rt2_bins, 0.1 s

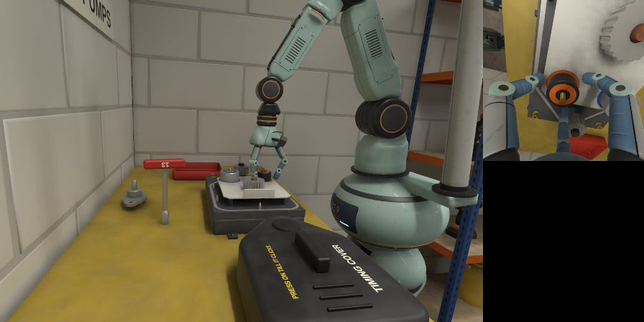R 333 -40 953, 0 -1 -100, 97 -24 1, 67, tips 0 -41 146, 36 21 147, -36 21 147. Base. Camera 555 743 1161, -19 -96 -21, -98 18 5

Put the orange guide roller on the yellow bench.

0 128 128 128 128 128 128 135 128 128 128 128 128 128 128 128 128 128 128 128
